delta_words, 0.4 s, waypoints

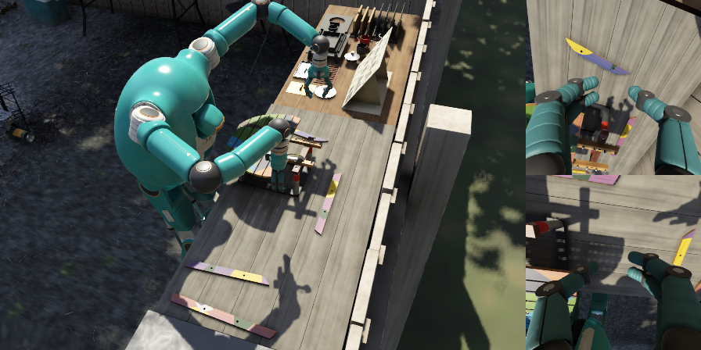R 29 1180 1210, 0 100 0, -16 0 -99, 38, tips 0 -28 145, 12 27 146, -12 27 146. L 207 1184 1756, 0 100 0, 99 0 -10, 39, tips 0 29 145, 12 -27 146, -12 -27 146. Base. Camera 2134, -2 69 73, 100 2 0

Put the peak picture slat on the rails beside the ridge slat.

R right 0 tipaway 0t500501499i500500500m500500500 L right 0 ccw 2 open 1t500500501i500500500m500500500 B500499499
